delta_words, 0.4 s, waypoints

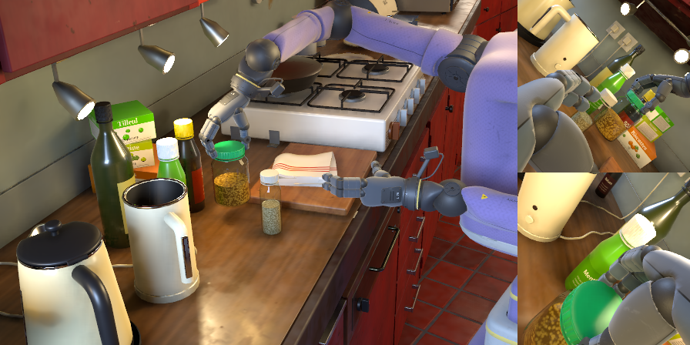R -89 499 1207, 0 100 -1, -91 0 -42, 59, tips 18 3 106, 26 78 106, 7 78 106. L 158 538 1136, -55 -1 84, 84 0 55, 83, tips 16 22 98, 26 -103 100, 7 -103 100. Camera 666, -2 42 91, 100 5 0

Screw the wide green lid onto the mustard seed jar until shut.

R left 9 down 30 near 7 ccw 1 close 15t501541492i500470493m499484498 L right 0t500501500i500500500m500500500
